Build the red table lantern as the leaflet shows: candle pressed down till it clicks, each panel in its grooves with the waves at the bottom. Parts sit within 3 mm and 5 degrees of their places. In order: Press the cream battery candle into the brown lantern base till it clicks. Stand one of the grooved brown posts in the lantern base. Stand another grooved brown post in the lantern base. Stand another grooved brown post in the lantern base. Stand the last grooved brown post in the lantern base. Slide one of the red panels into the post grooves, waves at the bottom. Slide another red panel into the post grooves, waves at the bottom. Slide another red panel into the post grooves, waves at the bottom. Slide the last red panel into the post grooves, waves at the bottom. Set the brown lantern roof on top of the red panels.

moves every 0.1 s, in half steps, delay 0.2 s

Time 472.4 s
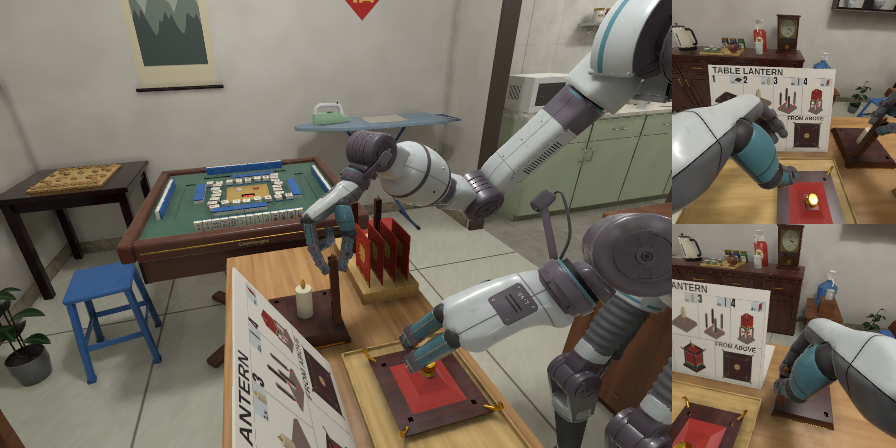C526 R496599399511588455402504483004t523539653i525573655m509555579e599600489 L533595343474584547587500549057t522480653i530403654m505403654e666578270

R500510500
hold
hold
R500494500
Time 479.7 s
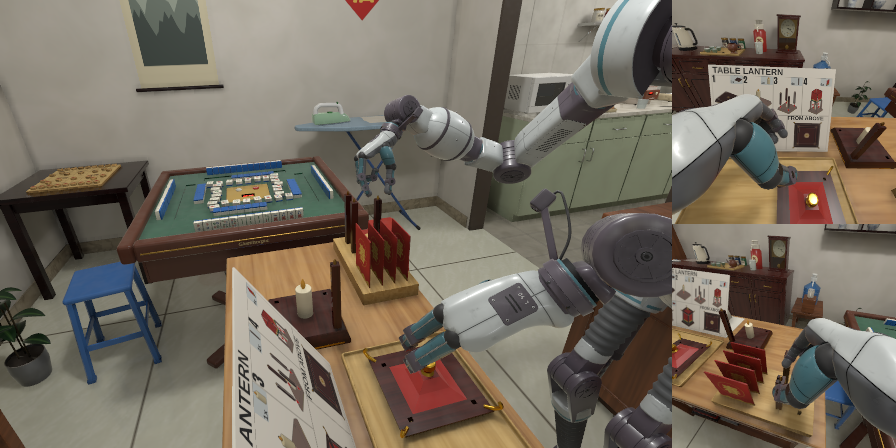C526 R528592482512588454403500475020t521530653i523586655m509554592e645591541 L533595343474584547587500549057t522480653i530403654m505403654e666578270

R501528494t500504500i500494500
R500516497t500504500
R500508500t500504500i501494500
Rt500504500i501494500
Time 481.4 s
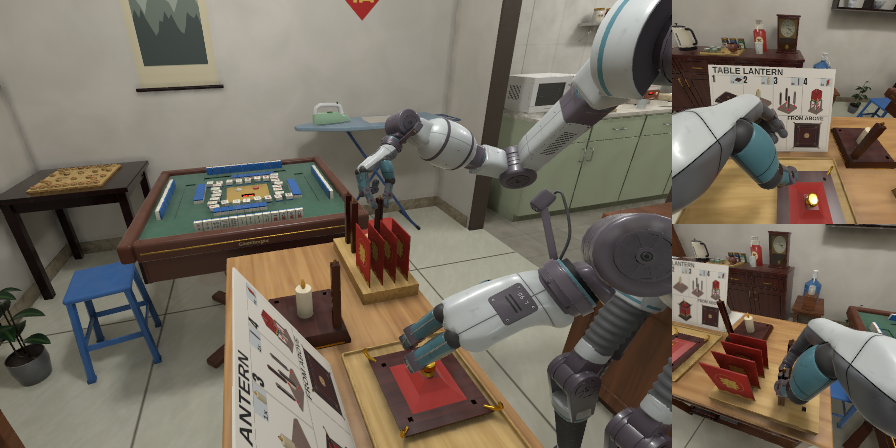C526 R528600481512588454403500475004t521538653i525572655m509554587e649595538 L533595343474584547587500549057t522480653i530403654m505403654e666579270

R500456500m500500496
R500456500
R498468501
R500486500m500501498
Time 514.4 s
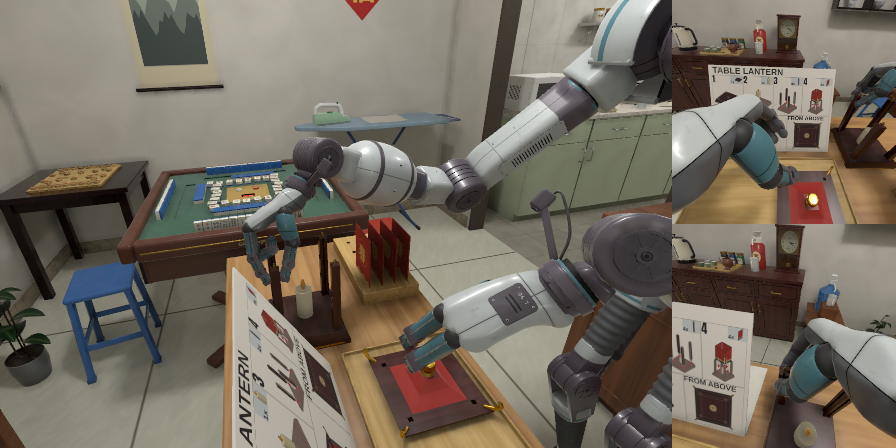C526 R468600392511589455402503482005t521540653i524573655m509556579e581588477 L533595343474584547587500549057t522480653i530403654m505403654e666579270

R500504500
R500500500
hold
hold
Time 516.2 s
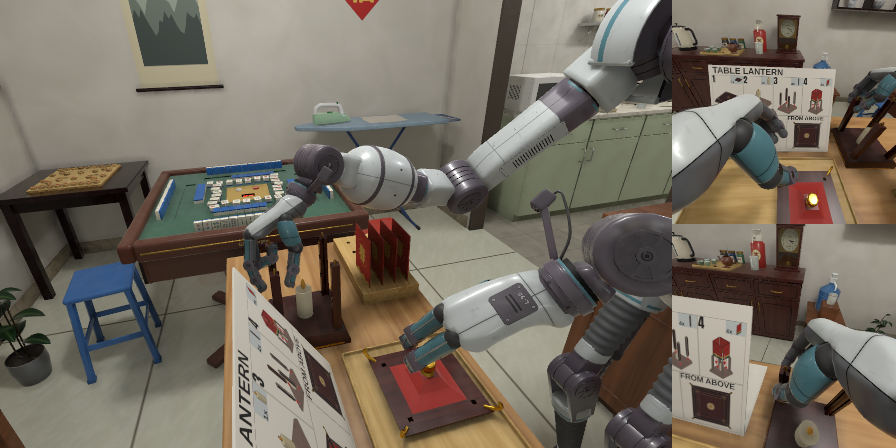C526 R468603392511589455402503482020t521530653i523585655m509555584e582589477 L533595343474584547587500549057t522480653i530403654m505403654e666579270

Rm500499504
Rm500500502
hold
Rm500500501
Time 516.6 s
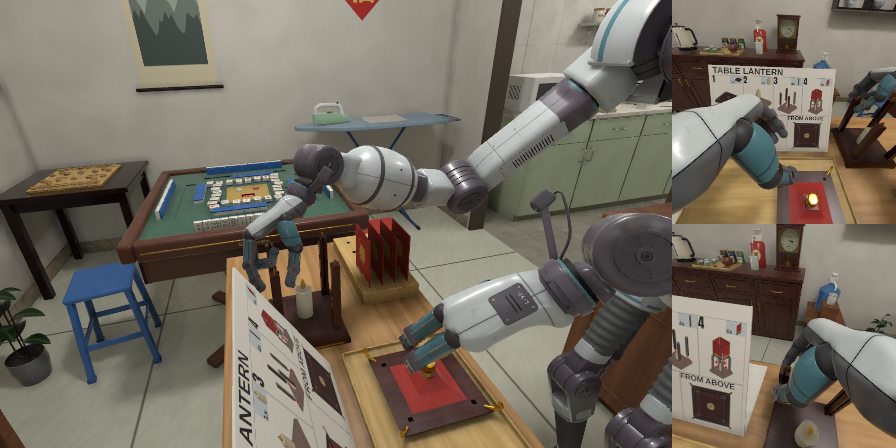C526 R468603392511589455402503482020t521530653i522586655m509554592e582589477 L533595343474584547587500549057t522480653i530403654m505403654e666579270

R500494500
R500470503
R499444508
R498428511
R499424508
R498428504
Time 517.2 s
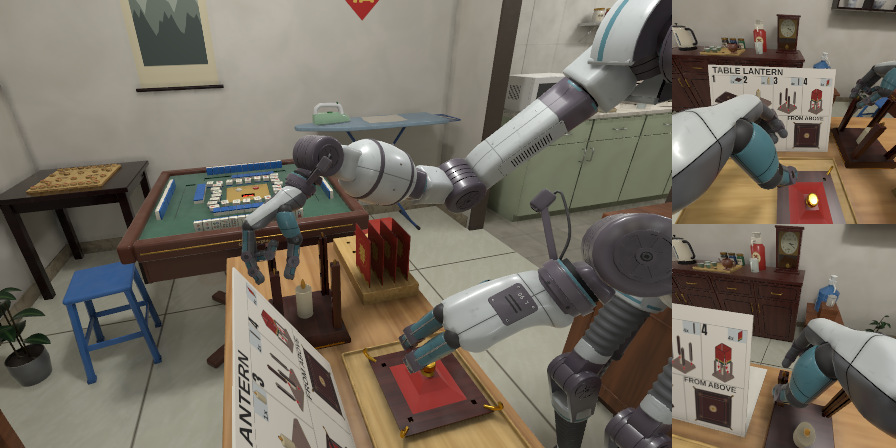C526 R468596392511589455402503482020t521530653i522586655m509554593e580587478 L533595343474584547587500549057t522480653i530403654m505403654e666579270

R500438503500500500500
R501466502
R500488500
hold
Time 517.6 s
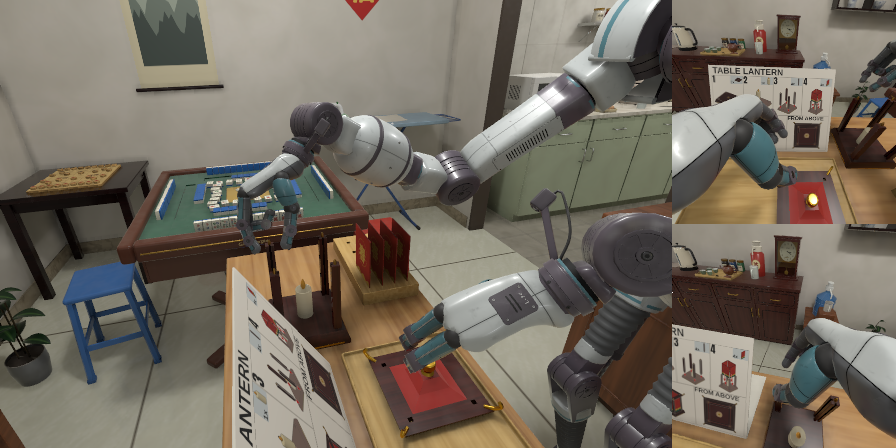C526 R468581394510589455402503482020t521530653i522586655m509554593e576582478 L533595343474584547587500549057t522480653i530403654m505403654e666579270

hold
hold
R500500500t500495501i500507501m499500505
Rt500482502i500520502m498506526
Rt500469501i507534501m497533552
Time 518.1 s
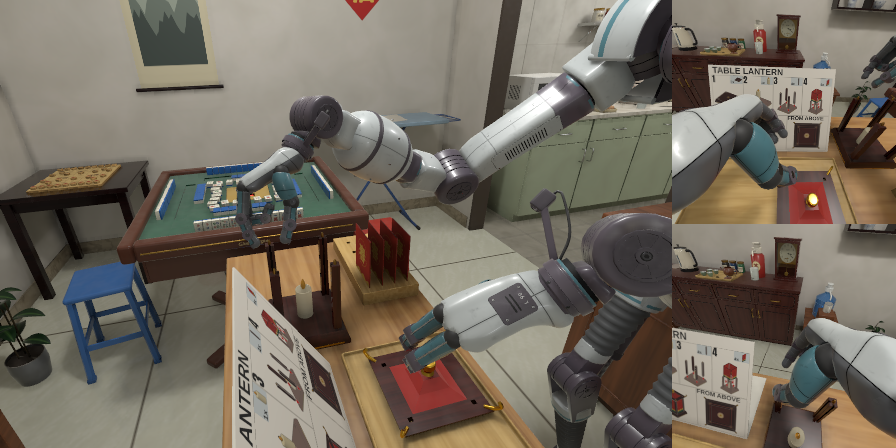C526 R468580394511589455402503482020t521530653i522586655m509554593e575581478 L533595343474584547587500549057t522480653i530403654m505403654e666579270

Rt500466498i510534498m500562553
Rt500474497i507520497m502562532
Rt500485497i505509497m502541509
Rm502521500
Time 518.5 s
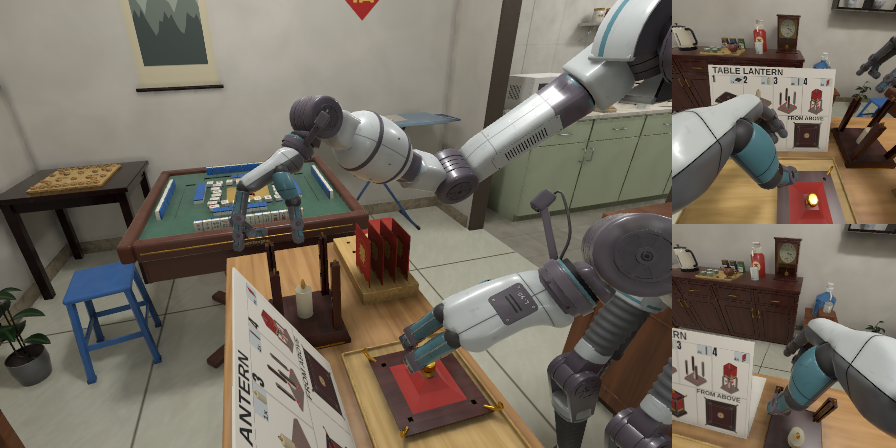C526 R468580394511589455402503482081t521501655i528621656m507585646e575581478 L533595343474584547587500549057t522480653i530403654m505403654e666579270

hold
hold
hold
R510500507t500506501i501503499m500499500
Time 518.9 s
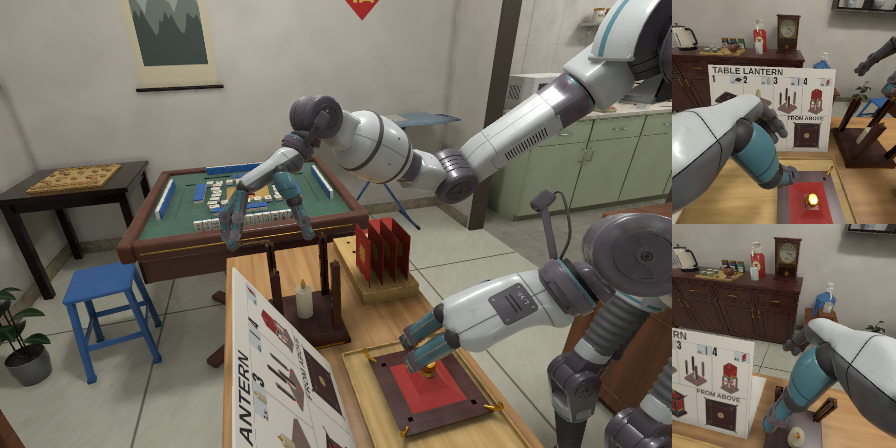C526 R468580394511589455402503482119t521486652i533625655m509629655e575581478 L533595343474584547587500549057t522480653i530403654m505403654e666579270

R521500514t500510501i501499499m500495500
R526500521t500512501i501496499m500492500
R528498524498498501500t500511501i500494499m500490500
R534502525t500510500i500495498m500490500
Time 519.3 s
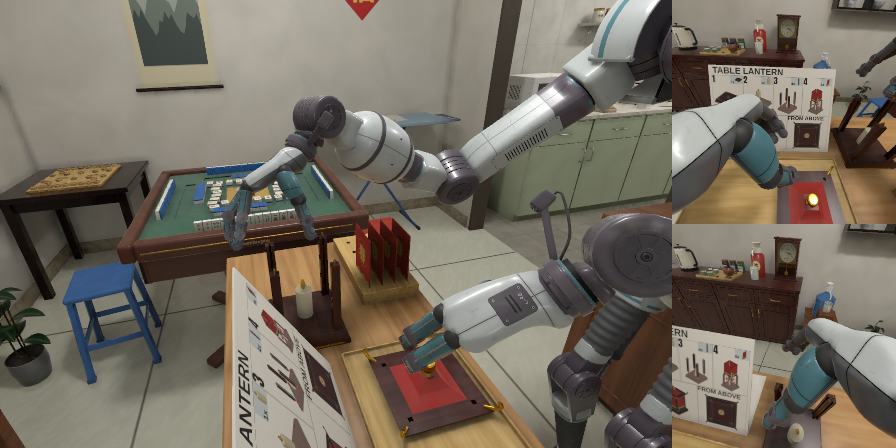C526 R470580395511589455402503482113t521492653i533623656m509628654e576583480 L533595343474584547587500549057t522480653i530403654m505403654e666579270

R535504526499498498500t500511500i500494499m500489500
R537504530499498498500t500511500i500492500m500489500
R538504531t500511500i500490500m500489500
R538506534499498498500t500511500i500490500m500489500
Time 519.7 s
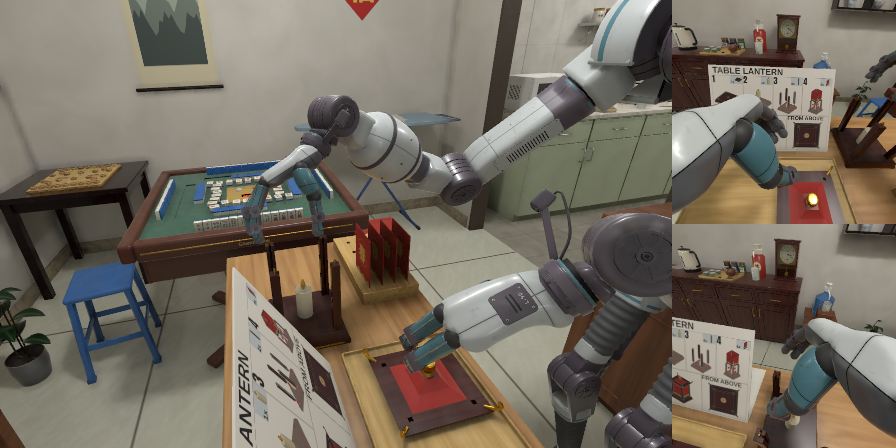C526 R477580401510588454402502481089t521506653i534615655m509615654e581586486 L533595343474584547587500549057t522480653i530403654m505403654e666579270

R536504535497498500500t500510500i500490500m500489500
R535506534497498500500t500509500i500490500m500489500
R535508534t500508500i500489500m500489500
R534508535499498498500t500508500i500489500m500489500
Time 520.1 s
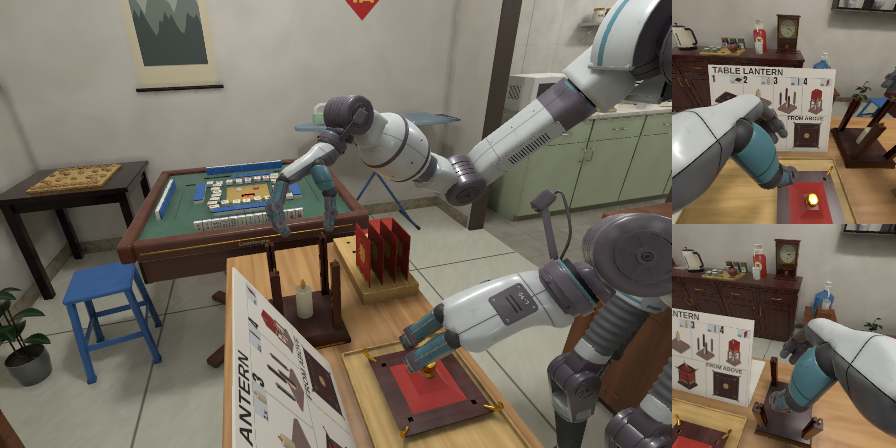C526 R485581408511588453402501481062t521519653i534602655m509601654e588590494 L533595343474584547587500549057t522480653i530403654m505403654e666579270

R534508535499496498500t500508500i500489500m500489500
R532510536t500509500i500489500m500489500
R532510536t500510500i500489500m500489500
R530512537497498500500t500509500i500494500m500495500
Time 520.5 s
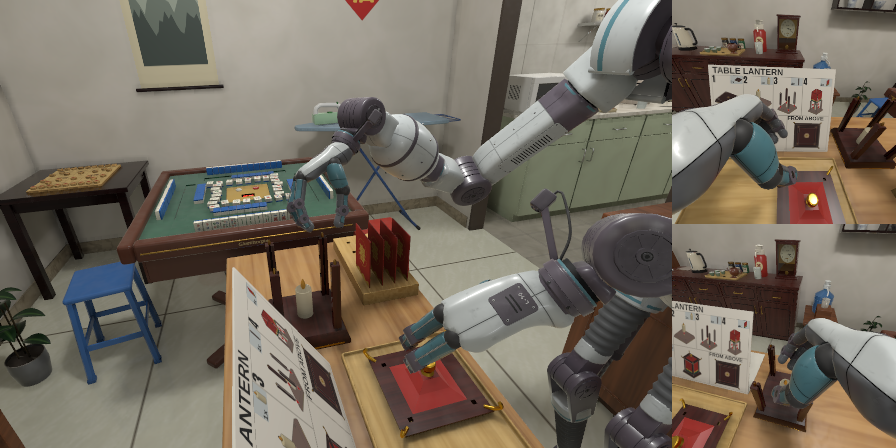C526 R493583415511587453402501479038t521529653i534589655m509587655e595593501 L533595343474584547587500549057t522480653i530403654m505403654e666579270

R530512537t500503500i500494500m500496500
R530512537i500499500m500499500
R529512538500498500500t500503499i500497499m500497499
R527514540t500501500i500498500m500499500
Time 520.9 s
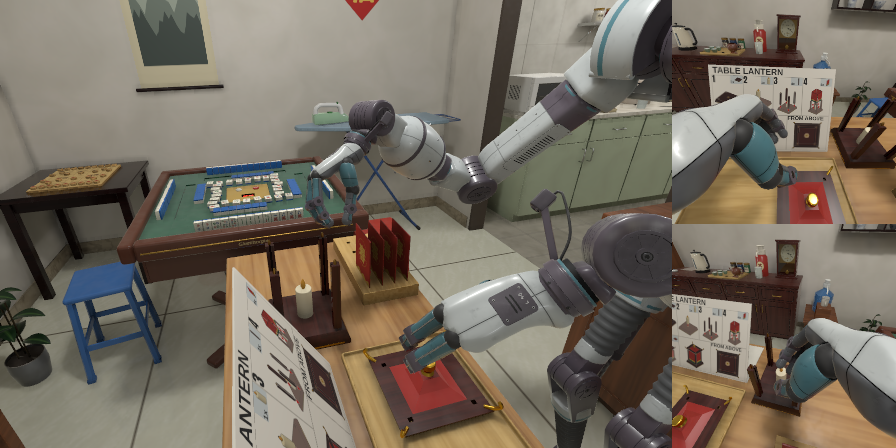C526 R500585423512587452402501478019t521539653i534578655m509577655e603595509 L533595343474584547587500549057t522480653i530403654m505403654e666579270

R527516540499498498500t500502500m500499500
R527516540497498500500t500504499i500498499m500498499e539506525
R526516541497498500500t500501500i500499500m500499500e541506524
R525516539m500501500
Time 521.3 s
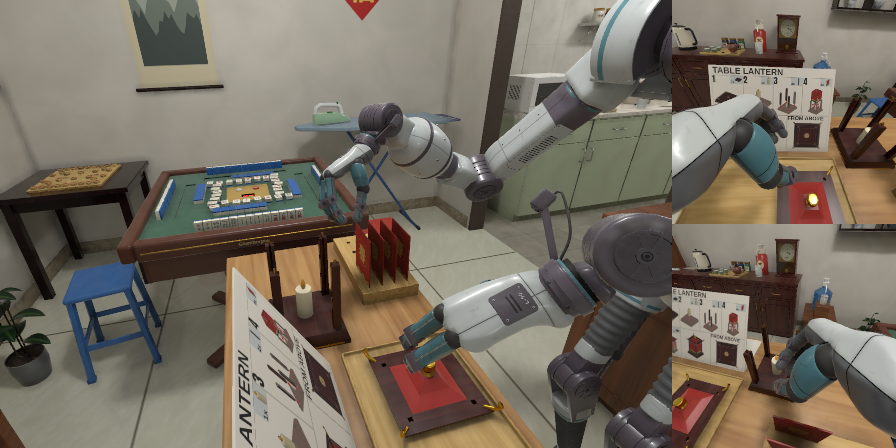C526 R506588432512587451403501477015t521540653i534575655m509575654e611596516 L533595343474584547587500549057t522480653i530403654m505403654e666579270

R520516537500498500500i500501501m500501501
R518514531
R515512526499498498500
R511510522
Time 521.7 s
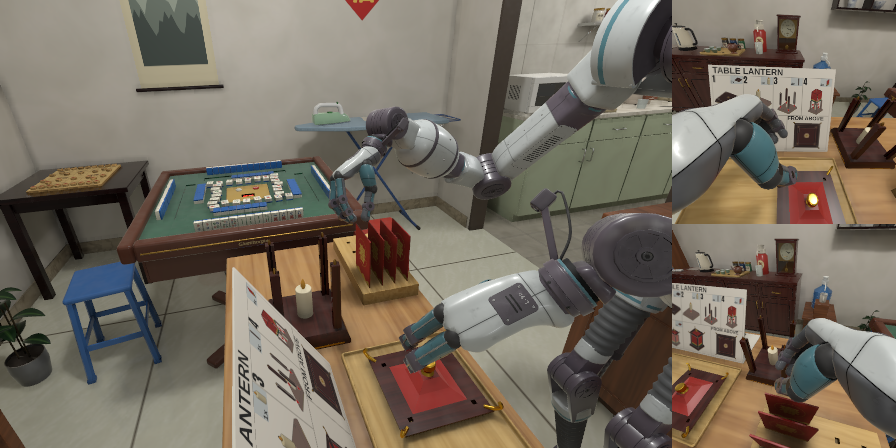C526 R512591441512586450403500476014t521541653i534575655m509575654e620597522 L533595343474584547587500549057t522480653i530403654m505403654e666578270

R508508517500498500500
R506504511
R503504508
R502502503
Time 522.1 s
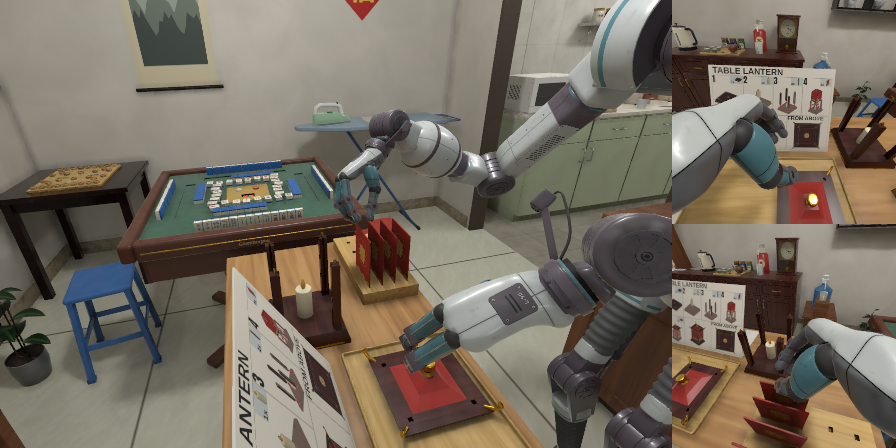C526 R514593445513586450403500475014t521541653i534575655m509575655e625597525 L533595343474584547587500549057t522480653i530403654m505403654e666578270

hold
hold
hold
R500512500
R501526502
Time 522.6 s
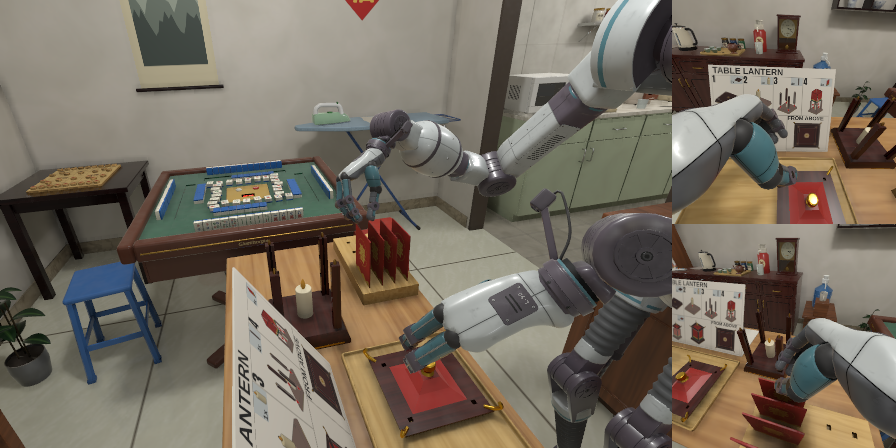C526 R515594446513586450403500474014t521541653i534575655m509575655e625597526 L533595343474584547587500549057t522480653i530403654m505403654e666578270

R502534499
R500536497
R502538496
R502534496t500502500i500497500m500498500
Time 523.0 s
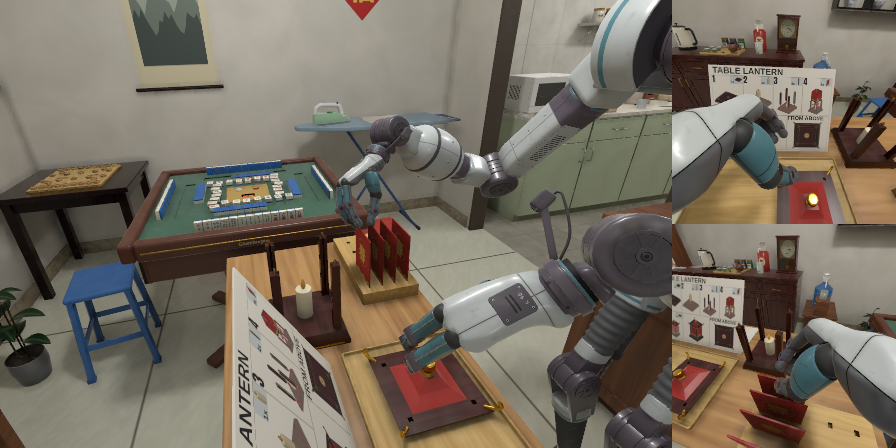C526 R515598446513586450403500474014t521541653i534575655m509575655e627598526 L533595343474584547587500549057t522480653i530403654m505403654e666578270

R500522497t500505500i500494500m500494500
R500512500i500493500
R500506500t500505500i500493499m500494499
Rt500504500i500494499m500494499
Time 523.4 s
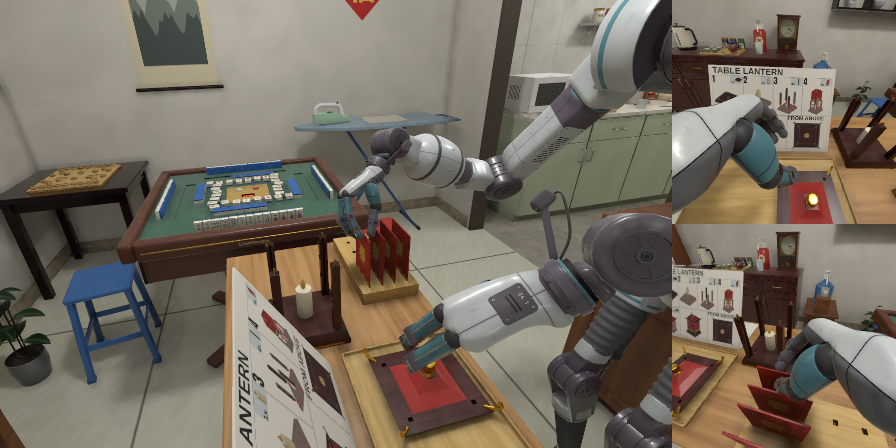C526 R515605446513586450403500474010t521543653i534573655m509573655e630600525 L533595343474584547587500549057t522480653i530403654m505403654e666578270

Rt500504500i500498500m500495500
Rt500502499i499498499m500500499
Rt500505498i499497499m499499499
Rt501509497i499495498m499497498
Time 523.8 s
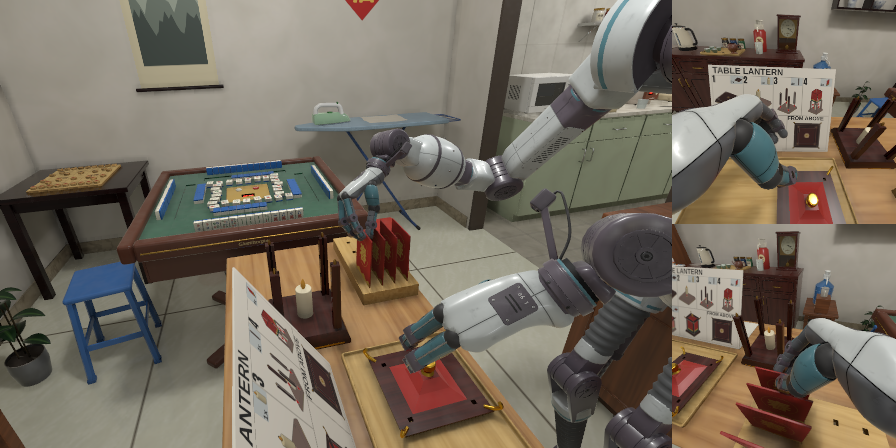C526 R515606446513586450403500474000t522547654i534567655m509567655e630600524 L533595343474584547587500549057t522480653i530403654m505403654e666578270

hold
Ri499494498m500495498
R500498500
R500482500
R500462500
R500444500e480490503
R500438500e474488502
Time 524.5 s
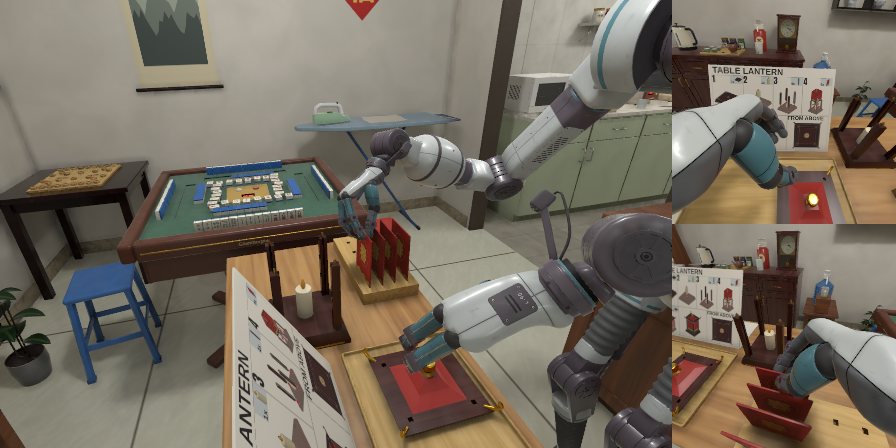C526 R515605446513586450403500474000t522547653i534566655m509567654e630599525 L533595343474584547587500549057t522480653i530403654m505403654e666579270

R500422500e465480506
R500404500
R500394500
R500392500
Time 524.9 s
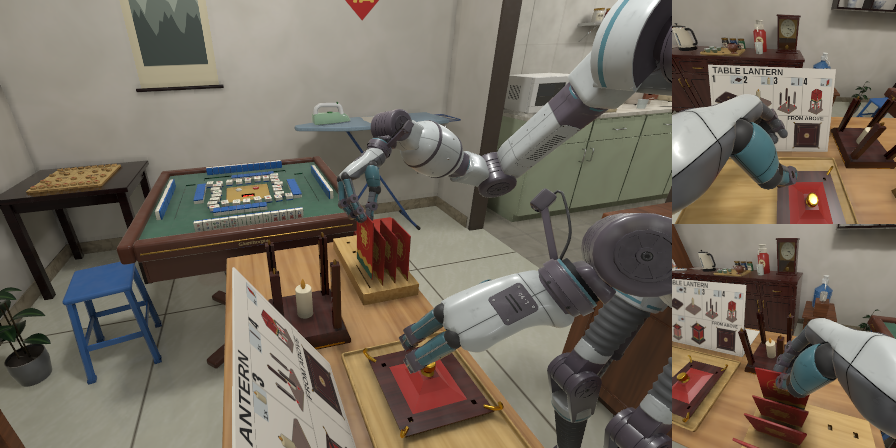C526 R515591446513586450403500475000t522547653i534566655m509567654e624596526 L533595343474584547587500549057t522480653i530403654m505403654e666578270

R500392500
R500396500
R500414500e450468500
R500436500
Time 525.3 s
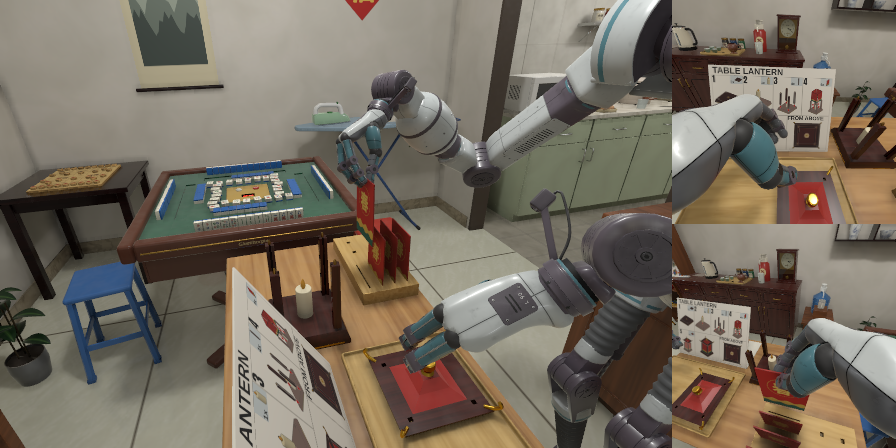C526 R515567446513586450403500475000t522547653i534566655m509567654e612588529 L533595343474584547587500549057t522480653i530403654m505403654e666578270

R500464500
R500484500
R500496500
hold
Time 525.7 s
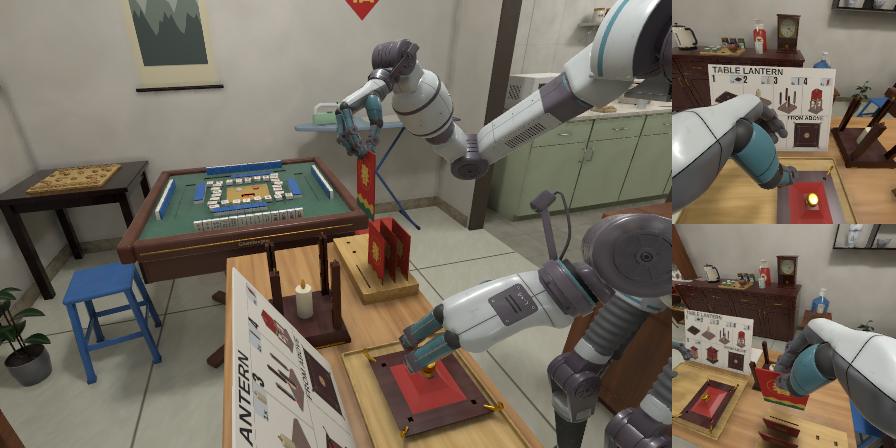C526 R515553446513586451403500474000t522547653i534566655m509567654e604582529 L533595343474584547587500549057t522480653i530403654m505403654e666578270

hold
hold
R492500496500510500500
R484500492500522500500
R478498487500530500500
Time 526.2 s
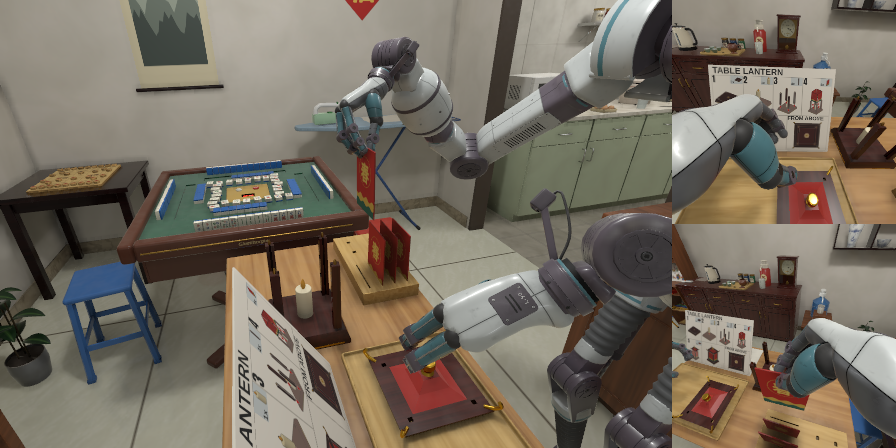C526 R515552446513586450403500474000t522547653i534566655m509567654e604582529 L533595343474584547587500549057t522480653i530403654m505403654e666578270

R475498484500534500500
R475500484500536500500
R475500484500536500500
R475500484500536500500
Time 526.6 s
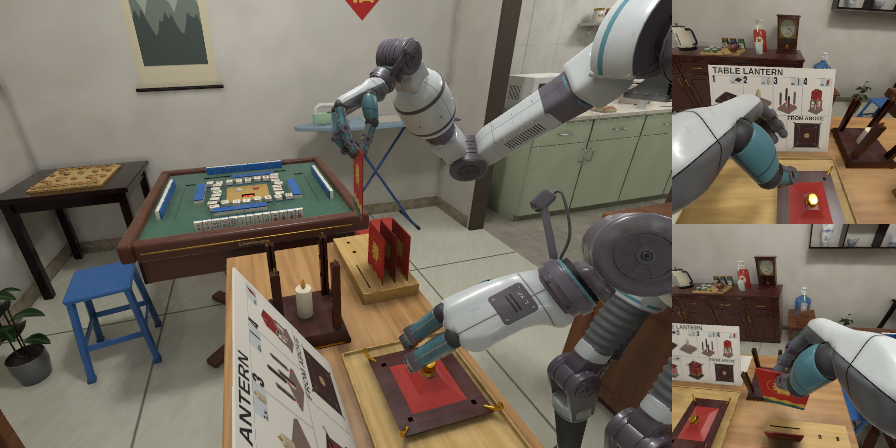C526 R510552443503586449400501495000t522547653i534566655m509567654e602583526 L533595343474584547587500549057t522480653i530403654m505403654e666578270

R474498482501536502500
R472498483501536502500
R474500482501536502500
R474500482501536502500
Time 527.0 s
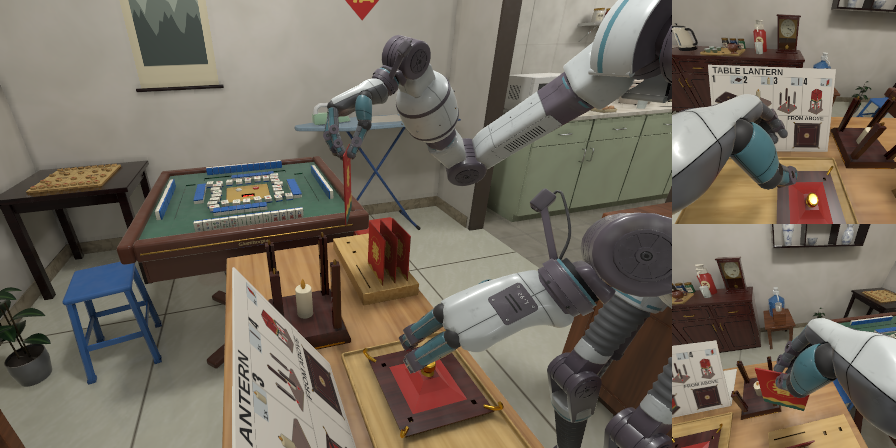C526 R504552440489586449402501522000t522547653i534566655m509567654e597584519 L533595343474584547587500549057t522480653i530403654m505403654e666578270

R474498482500536500500
R473498480502536499500
R473500480503536500500
R473500480503538500500
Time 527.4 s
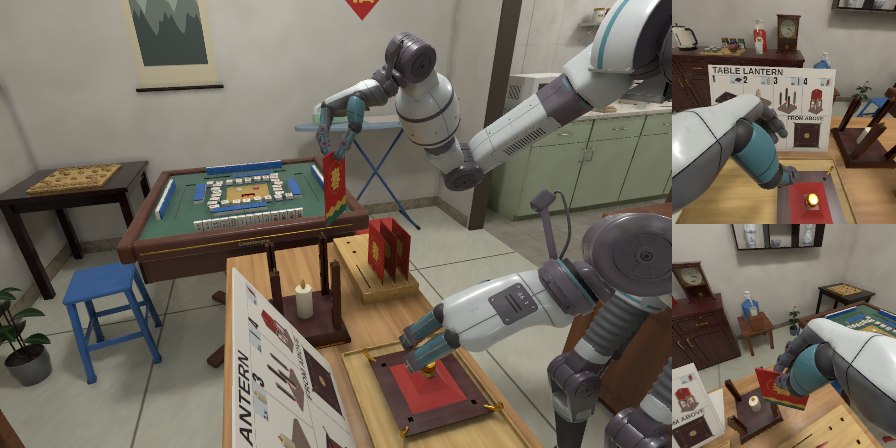C526 R498552436476585454412501547000t522547653i534566655m509567654e591585510 L533595343474584547587500549057t522480653i530403654m505403654e666578270

R473498480500538500500
R473498480500536500500
R474500482502534499500
R477500482503532500500
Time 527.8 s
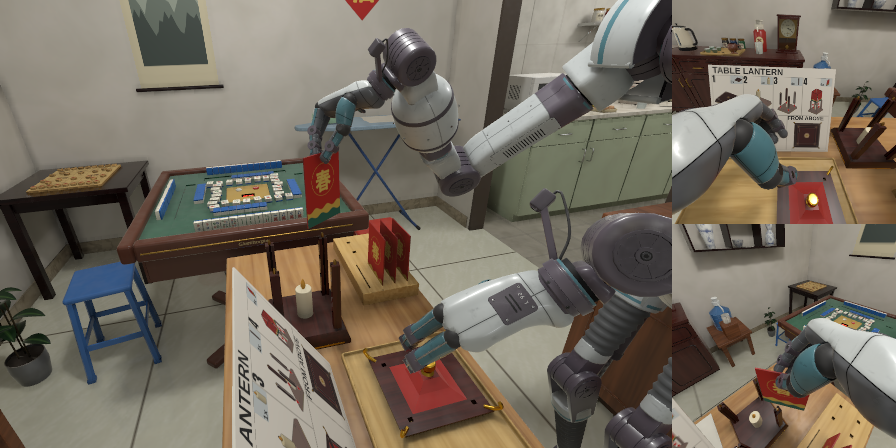C526 R491552433464586463428501570000t522547653i534566655m509567654e584584498 L533595343474584547587500549057t522480653i530403654m505403654e666578270

R478498484501528502500e482506423
R479500486500526500500e503532375
R480502483502526499500e516540342
R481502482503528500500e514522359
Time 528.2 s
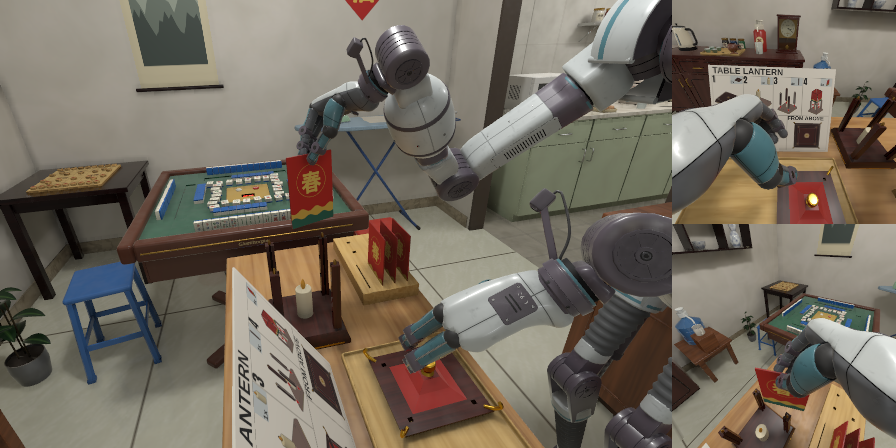C526 R485551430456586472447500585000t522547653i534566655m509567654e579584484 L533595343474584547587500549057t522480653i530403654m505403654e666578270

R481504482503530500500e507504390
R478502484503532500500e499490406
R480504487503526500500e497488427
R487510492503516500500e500494460
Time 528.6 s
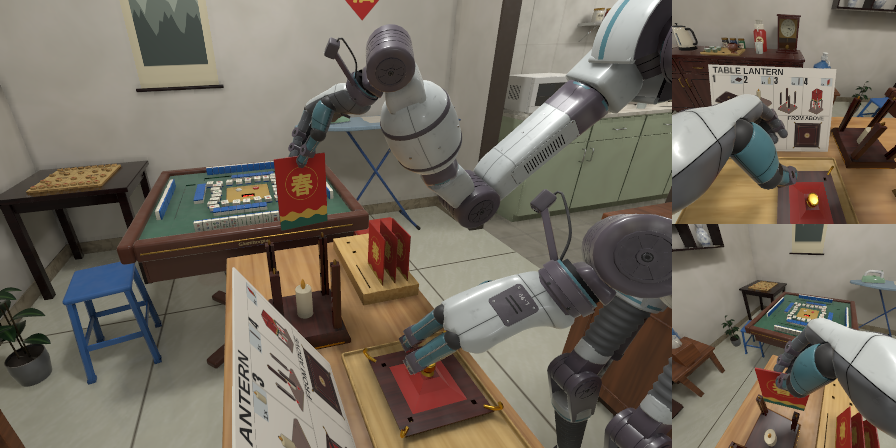C526 R481552427452586481465501594000t522547653i534566655m509567654e581589455 L533595343474584547587500549057t522480653i530403654m505403654e666578270

R492510496503510500500e499498486
R496504498
R499504498500502500500
R500504500
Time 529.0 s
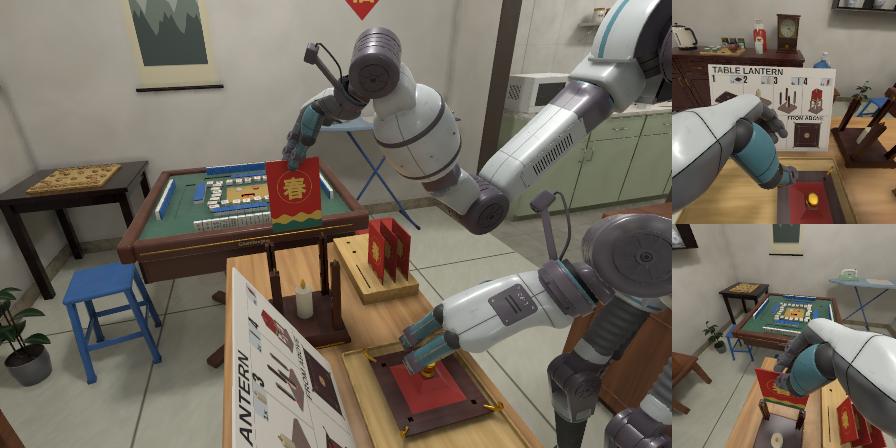C526 R477553425450586489478500598000t522547653i534566655m509567654e581587445 L533595343474584547587500549057t522480653i530403654m505403654e666579270

hold
R500502500
hold
hold
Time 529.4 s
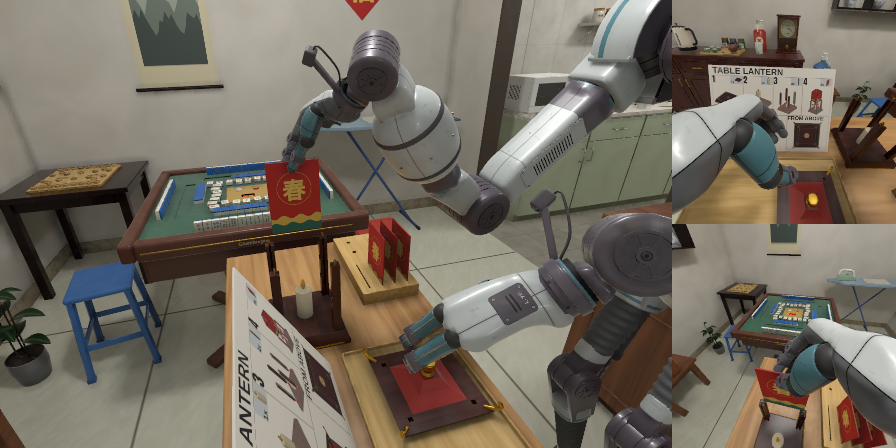C526 R477554425450586490479500598000t522547653i534566655m509567654e581587444 L533595343474584547587500549057t522480653i530403654m505403654e666579270

hold
R496508501
R491516502
R493518500
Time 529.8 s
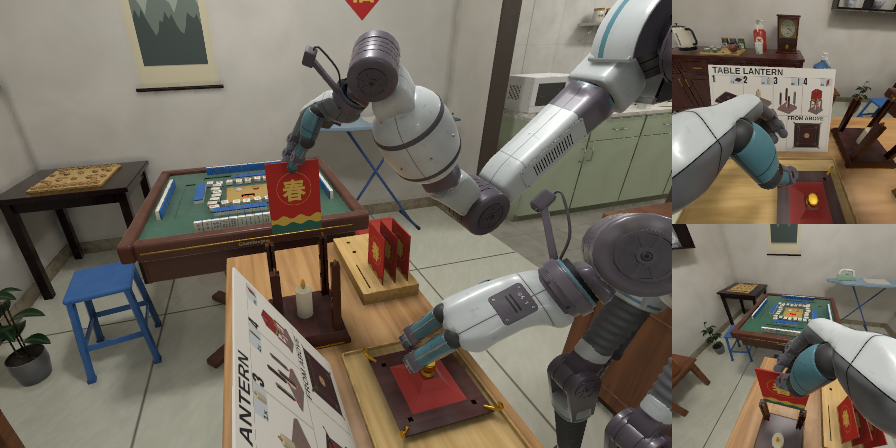C526 R477554425450586490479500598000t522547653i534566655m509567654e581587444 L533595343474584547587500549057t522480653i530403654m505403654e666579270

R497514500
R502512499
R502510499
hold
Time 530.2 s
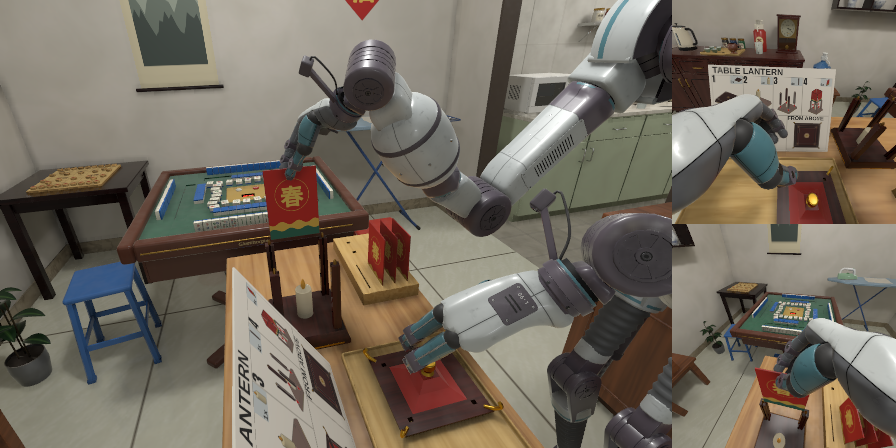C526 R476558425450586490479500598000t522547653i534566655m509567654e582589445 L533595343474584547587500549057t522480653i530403654m505403654e666579270

R500502500
hold
hold
hold
